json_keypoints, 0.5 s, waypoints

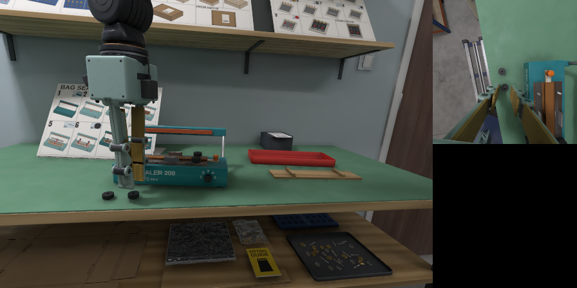R 666 -349 59, 0 0 -100, -31 -95 0, 33. Base. Camera 540 101 237, -14 -96 -23, -99 13 4
{"arm": {"points": [666.1, -349.1, 179.5, 674.3, -323.4, 59.5, 657.5, -374.2, 59.4]}, "base": [0.0, 0.0, 0.000]}

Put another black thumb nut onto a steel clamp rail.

{"arm": {"points": [665.0, -348.9, 150.7, 673.8, -323.3, 30.8, 656.8, -374.0, 30.6]}, "base": [-0.2, 0.0, 0.000]}
